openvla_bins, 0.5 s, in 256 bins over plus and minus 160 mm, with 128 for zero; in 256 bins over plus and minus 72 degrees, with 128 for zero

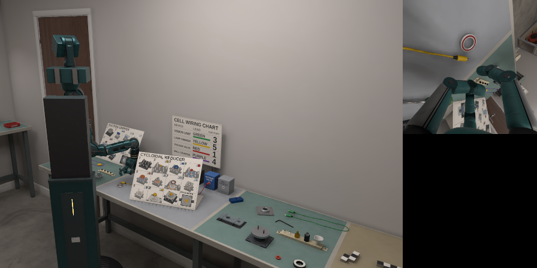R -517 271 2165, -57 71 41, -75 -65 9, 29, tips 0 22 125, 21 12 152, -20 12 153. Base. Camera 1805, 3 -96 -28

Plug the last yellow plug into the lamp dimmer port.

127 130 126 128 126 128 51 128 128 128 128 128 128 128 128 128 128 128 128
